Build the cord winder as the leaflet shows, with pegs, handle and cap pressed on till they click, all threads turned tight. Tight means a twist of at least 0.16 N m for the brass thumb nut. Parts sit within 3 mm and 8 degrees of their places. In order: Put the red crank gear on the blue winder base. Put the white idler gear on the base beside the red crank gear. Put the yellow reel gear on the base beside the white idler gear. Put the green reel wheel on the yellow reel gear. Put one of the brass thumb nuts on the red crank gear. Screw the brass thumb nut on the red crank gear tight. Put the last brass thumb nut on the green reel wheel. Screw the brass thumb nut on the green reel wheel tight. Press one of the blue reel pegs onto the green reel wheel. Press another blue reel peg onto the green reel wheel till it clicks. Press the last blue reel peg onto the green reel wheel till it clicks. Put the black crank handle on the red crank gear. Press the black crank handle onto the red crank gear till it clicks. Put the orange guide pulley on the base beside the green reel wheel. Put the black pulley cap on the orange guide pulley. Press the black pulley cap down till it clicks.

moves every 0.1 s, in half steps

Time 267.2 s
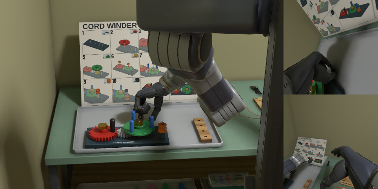C524 R590606578435572526499465594096t515488623i521606624m504606625r487607622l472604602e624635487 L501673589480594472585503448004t515467625i516440627m506457574r490460566l478461560e546622511

Lt501493497i501508497m500500498r500500498l501500498
Lt502488496i502512495m500500497r500500497
Lm500500497r500500497l501500497
Lm500500497r500500497l501500497
Li501510497m500500497r500500497
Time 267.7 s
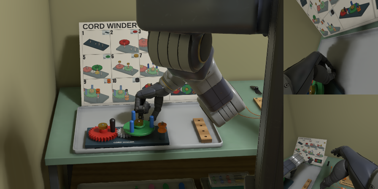C524 R590606578435572526499465594096t515488623i521606624m504606625r487607622l472604602e624635487 L501673589480594472585503448003t515467624i516441625m506456570r490460562l479461556e546622511

Lm500500497r500500497l500500498
Lm500500497r500500497l500500498
hold
Lm500500497r500499497l500499498
L499494497
L499480497m500500497l500499498
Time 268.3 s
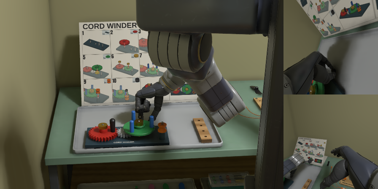C524 R590606578435572526499465594096t515488623i521606624m504606625r487607622l472604602e624635487 L501672589480594472585503448003t515466624i516441626m506456566r490459558l479460553e546622511

L500458494t501492498i501507498m500500497r500499499
L505432489t501495499i501504499m500499499r499498499l500499499
L511426479500512500500m500500501r499499500l500499501
L515436469500528500500t500494498m500500502r500500501l500500502
L515456463500546500500i500506498r500500502
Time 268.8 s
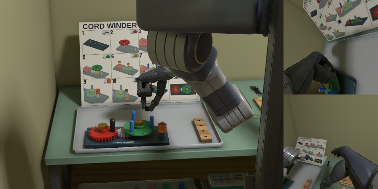C524 R590606578435572526499465594096t515488623i521606624m504606625r487607622l472604602e624635487 L503656584476594476577503436003t515466624i516440626m507456565r490458558l478459553e551624506

L516472461500558500500i500505498m500500501e506540429
L518482458499564502500i501507498
L518488456499566502500t501493498i501508497r500500499l501500499
L517492453498568499500t501492498i501509497m500500499
L518496451498568499500t501490497i502510497m500499498r500499498l500499498
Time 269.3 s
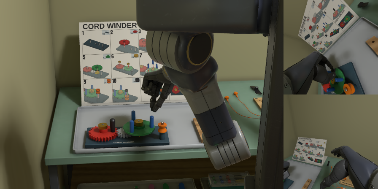C524 R590606578435572526499465594096t515488623i521606624m504606625r487607622l472604602e624635486 L508652573466594494525503403003t515466624i516440625m507456565r490458558l479459553e546636484

L517500453500568500500t501489497i502511497r500499498
L516502457500566500500t501488497m500500498
L514502460500562500500m500500499
L514504462498556499500
L511508468498540499500
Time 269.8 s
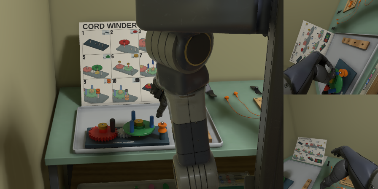C524 R590606578435572526499465594096t515488623i521606624m504606625r487607622l472604602e624635487 L512653564467593514469503405003t515466624i516440626m507455563r490457556l478458551e527644468

L509512473498518499500
L508510480t501491497i501510496
L505506489t501495498i501507498
Lt501496498i501505498m500500501r500500501l501501501
L501500498m500501502r500501502
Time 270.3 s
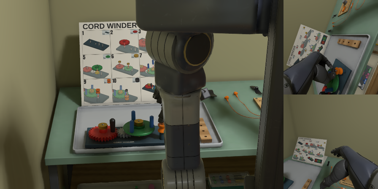C524 R590606578435572526499465594096t515488623i521606624m504606625r487607622l472604602e624635487 L514655561468594515465502407004t516467624i516440625m507455564r490458557l478459552e520645463

Lm500501503l501501502
Li500505499
hold
hold
hold
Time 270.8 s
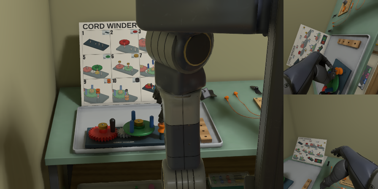C524 R590606578435572526499465594096t515488623i521606624m504606625r487607622l472604602e624635487 L513655561468594514465502406003t516466624i515440626m507456566r490458559l479460553e520645463

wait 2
L500500496
L500504496
L500506496
L501508498
L501508498
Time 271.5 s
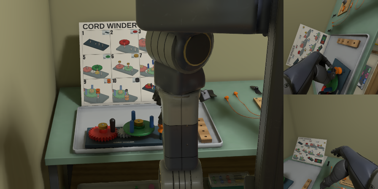C524 R590606578435572526499465594096t515488623i521606624m504606625r487607622l472604602e624635487 L513656560468594514465502406003t516466624i515440626m507456566r490458559l479460553e518645462

L501506498
L501504498t499495499i501506498m500500501r500500501
hold
hold
L499500497
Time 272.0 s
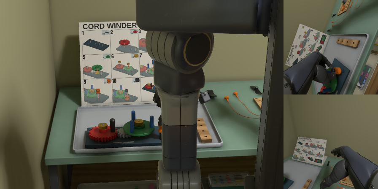C524 R590606578435572526499465594096t515488623i521606624m504606625r487607622l472604602e624635487 L514657560468594515465502406003t515467624i516440625m507456567r490458559l479460554e518645461

hold
hold
Lt500497499i500503499
Lt500501500i500501500
Lt500502500i500499500
Lt500503500i500497500
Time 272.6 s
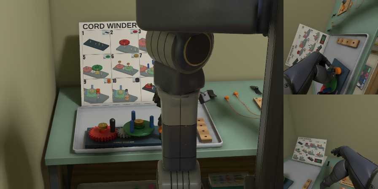C524 R590606578435572526499465594096t515488623i521606624m504606625r487607622l472604602e624635487 L514657560468594514465502406005t515468624i515439626m507456567r490458559l479460554e517645461

Lt500504500i500496500
Lt500502500
Lt500501500i499497500m500500502r500500502l500500502
Lt500501500m500501504r500502503l500502503
Lr500502503
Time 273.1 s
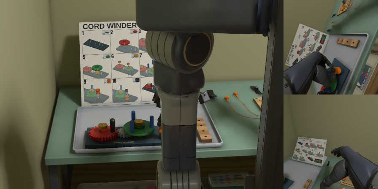C524 R590606578435572526499465594096t515488623i521606624m504606625r487607622l472604602e624635487 L513657560468594514465502406011t514471624i515435625m507456569r490459561l479460555e517645461

Lm500501504r500501503l501501503
L501496498
L501490498r500500502
L501486498m499499502r500500502l500500501
L501486498l500500501
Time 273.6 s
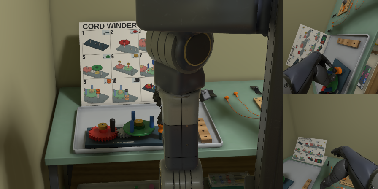C524 R590606578435572526499465594096t515488623i521606624m504606625r487607622l472604602e624635487 L514655560468594514465502406011t514472624i515434626m506457573r490460565l479461559e519645462

L498488499498500495500t501496500i501506500
L496490498492500484500
L496492500489500474500i501506500e564494550
L496494500488500471500t500497500i500506500e563490561
L496496500486500470500t500497500i500505500
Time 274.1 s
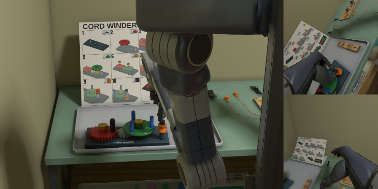C524 R590606578435572526499465594096t515488623i521606624m504606625r487607622l472604602e624635487 L513654560487599506465501406003t515467624i516442626m506456574r490460566l479461559e530644472

L495496502486500470500t500497501i501506500
L496498500490500476500t500497500i501506499
L496502498t500496500
L500508496499500497500t500495500i500503500
L500512496t500495500
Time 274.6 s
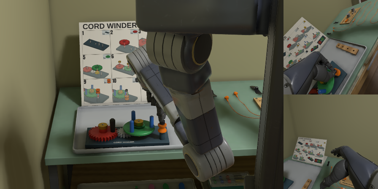C524 R590606578435572526499465594096t515488623i521606624m504606625r487607622l472604602e624636487 L513655560500600500465500406000t515462625i517448625m506456574r490460566l479461559e536641481

L500516496t500495500
L500518496t500497499i500502499
L498524495t500493497i501507497m500500498r500500499l500499499
L496528494m500500497r500500497l500499498
L494532493m500500497l500500497
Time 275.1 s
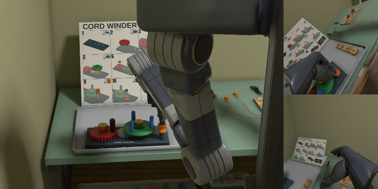C524 R590606577435572526499465594096t515488623i521606624m504606625r487607622l472604602e624635487 L513655560501600503465503406000t515460624i516448625m506456572r490460564l479460558e534642479

L495538491m500500497r500500497l500500498
L495542491m500500497l500499498
hold
L494536493m500500498r500499498l500499498
L494526493
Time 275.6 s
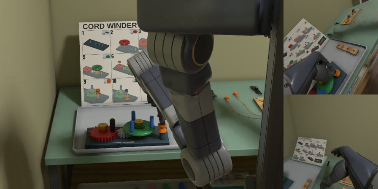C524 R590606577435571526499465594096t515488623i521606624m504606625r487607622l472604602e624635487 L513656560501600504465504406000t515460624i516447625m506456568r490459561l478459555e534642478

L495516496
L497506497
L497496497
L497488497r499499500
L498486499
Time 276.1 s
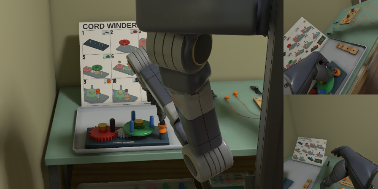C524 R590606578435572526499465594096t515488623i521606624m504606625r487607622l472604602e624636487 L513654560500600500465500406000t515460624i517449625m506456568r490459560l478459554e535642481

Lt501493498i501508498m500500499r500499499
Lt501492497i501509497m500499498l501500499
Lt501491497i502510496m500499498r500499498
Lt501489497i502511496m500500497r500499498l500499498
L501500498m500500497r500499498
L501504498r500499498l500499498
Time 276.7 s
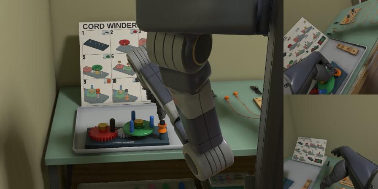C524 R590606578435572526499465594096t515488623i521606624m504606625r487607622l472604602e624636487 L513653560500600500465500406000t515459624i517450625m506456564r490457558l478458552e535641482

L501508498t501492497i501508497m500499498r499499498l500499498
L500512496t501496499i501503499m501500500r499500500l501500500
L498514495m500500502r500501502l501501502
L498514495m500501504r500502503l501502503
L498518495t501493497i501508497
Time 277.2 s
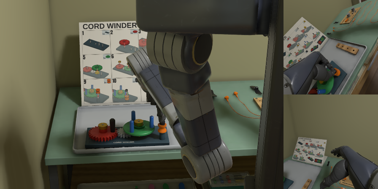C524 R590606577435572526499465594096t515488623i521606624m504606625r487607622l472604602e624635487 L513655560500600501465501406000t515460624i517449626m506456565r490458558l479459553e534642479

L498524495
L496530494m500500501
L495534491
L496540490t501492498i501508497e493504480
L496546490e491504479
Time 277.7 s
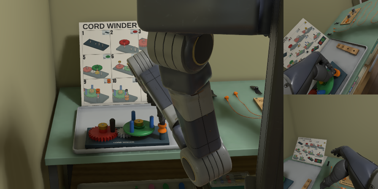C524 R590606577435571526499465594096t515488623i521606624m504606625r487607622l472604602e624635487 L513655560500600504465504406000t514460624i517449625m506456567r490459559l479460554e534642478

L493548491e487506479
L493548491
hold
hold
L494542493
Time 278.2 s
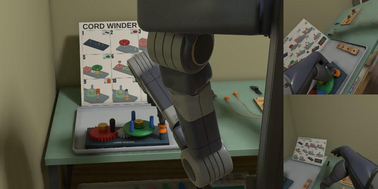C524 R590606577435571526499465594096t515488623i521606624m504606625r487607622l472604602e624635487 L513655560500600505465505406000t514459624i517449626m506456567r490459559l479460554e534642477

L494532493
L495520496
L496508498
L496498498
L497490497
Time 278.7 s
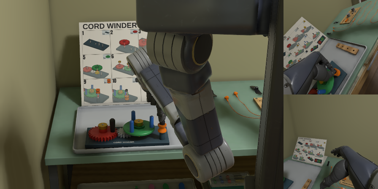C524 R590606578435572526499465594096t515488623i521606624m504606625r487607622l472604602e624635487 L513655560500600500465500406000t514460624i517449625m506456567r490459559l479460554e535641480

L499486497
Lt502491497i502509497
Lt502490497i502510496m500500499r500499499
Lt502489497i502511496m500500498r500499498l500499499
Lt502488496i502512495m500500497
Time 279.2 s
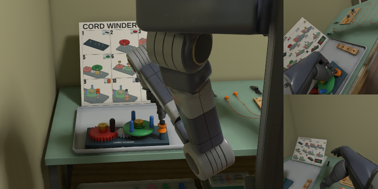C524 R590606578435572526499465594096t515488623i521606624m504606625r487607622l472604602e624635487 L513653560500600500465500406000t514459624i518449625m506456566r490458558l478459553e536641482

Lr500499498l500499498
L501498498t502489496m500499498
L501490498t501499499i499503499m500500502r500500501l500500501
L501480498t500519501i498483502m500500506r500502504l500500503
L502464496t500531500i498467500m500501508r500502507l501502507
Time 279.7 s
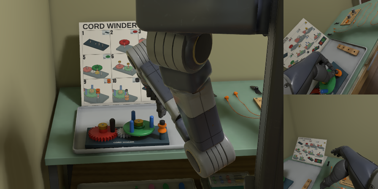C524 R590606578435572526499465594096t515488623i521606624m504606625r487607622l472604602e624635487 L513650560500600500465500406004t515468625i518442627m506456568r490459560l478459554e537640483

L501450492t500529500i497468500m500501508r500501504l500501504
L500444485504498500500m500500505r500500502
L500444478512494498500t500506500i498494499r500500502l500500502
L501450472518488499500r500501503e505504478
L502456468522486498500r500500502e498512458
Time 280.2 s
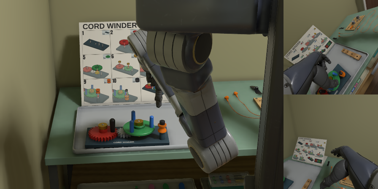C524 R590606578435572526499465594096t515488623i521606624m504606625r487607622l472604602e624635487 L513636556501599510471510405040t515491625i515416626m506456574r490460565l478460559e539639486

L502462464522486498500r500500501l501501501
L500464463522486498500
L500466468520486498500
L501472472518490499500
L501482481511494500500
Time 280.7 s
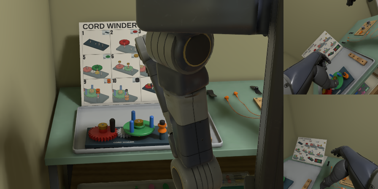C524 R590606578435572526499465594096t515488623i521606624m504606625r487607622l472604602e624635487 L513627548499596529482528406040t515491625i515416626m506456574r490460566l479461560e527644467

L501488487507496499500
hold
L502498496
hold
hold
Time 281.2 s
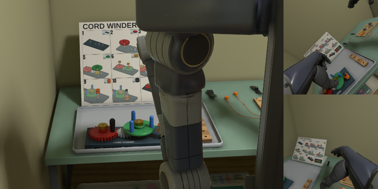C524 R590606578435572526499465594096t515488623i521606624m504606625r487607622l472604602e624635487 L514626548500595531483530406040t515491625i515416626m506456574r490460566l479461560e521645462

hold
L499500497
hold
hold
hold
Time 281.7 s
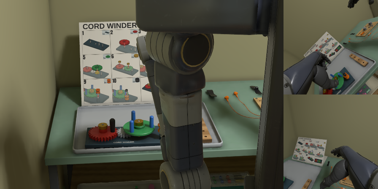C524 R590606578435572526499465594096t515488623i521606624m504606625r487607622l472604602e624635487 L514626548499595531483530406040t515491625i515416626m506456574r490460566l479461560e521645462

hold
hold
hold
hold
hold
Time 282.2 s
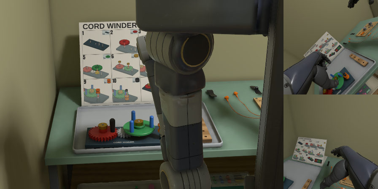C524 R590606578435572526499465594096t515488623i521606624m504606625r487607622l472604602e624635487 L514626548499595531483530406040t515491625i515416626m506456574r490460566l479461560e521645462

done
